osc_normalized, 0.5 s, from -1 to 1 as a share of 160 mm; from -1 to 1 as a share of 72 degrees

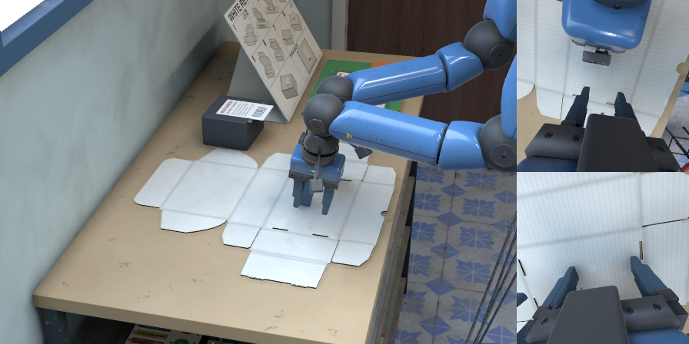R 522 -14 17, 21 0 -98, -1 -100 0, 94. L 493 105 58, 13 -20 -97, -99 2 -14, 46. Base. Camera 213 1480 976, 23 -82 -52, -97 -26 -2

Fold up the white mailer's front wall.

[-0.053, 0.002, 0.040, 0.000, 0.000, 0.000, -1.00, -0.304, 0.026, 0.022, 0.003, -0.054, 0.016, 0.87, 0.000, 0.000, 0.000]
